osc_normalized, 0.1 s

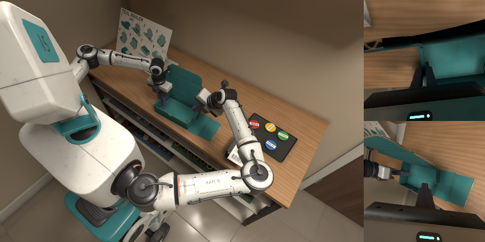R 504 -108 927, 10 58 -81, 12 -81 -57, 0. L 505 110 820, 0 0 -100, 3 -100 0, 9. Base. Camera -5 -419 1701, 44 34 -83, 59 -81 -2

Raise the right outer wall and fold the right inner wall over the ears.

[0.089, -0.053, 0.000, -0.101, -0.007, -0.014, 0.98, 0.000, 0.000, 0.000, 0.000, 0.000, 0.000, 0.87, 0.000, 0.000, 0.000]
